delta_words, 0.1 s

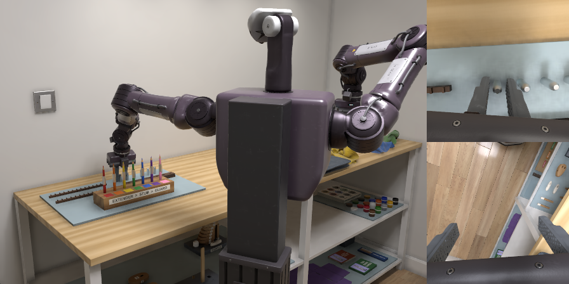R 486 343 1502, 0 100 0, -92 0 39, 110. L -392 595 1738, -13 97 21, 86 0 51, 22. Base. Camera 621, 0 24 97, 100 0 0

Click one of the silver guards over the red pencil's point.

R right 0 tipaway 0 L right 0 close 22 B500500500
